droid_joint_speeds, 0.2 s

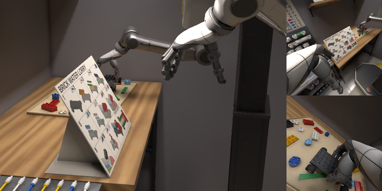R joints -1 24 -15 112 14 -66 14, 543 -301 79, 1 0 -100, 99 15 1, 59, tips 11 6 134, 25 81 135, 6 81 135, -11 81 131. L joints -57 20 83 135 117 -104 -27, 30 500 345, -7 -33 -94, -98 19 0, 104, tips 9 10 133, 25 -112 135, 6 -113 135, -11 -113 131. Torso joints 873. Base. Camera -87 1430 578, 24 -92 -30, -97 -26 2

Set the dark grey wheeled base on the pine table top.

[-0.62, 0.14, 0.11, 0.48, 0.02, 0.12, -0.05, 0.58, 0.000, 0.000, 0.000, 0.000, 0.000, 0.000, 0.000, 0.000, 0.000, 0.000, 0.000, 0.000, 0.00, 0.01, -0.01, 0.00, -0.01, 0.00, 0.01, 0.00, 0.000, 0.000, 0.000, 0.000, 0.000, 0.000, 0.000, 0.000, 0.000, 0.000, 0.000, 0.000, 0.000, -0.001, -0.001, 0.00]
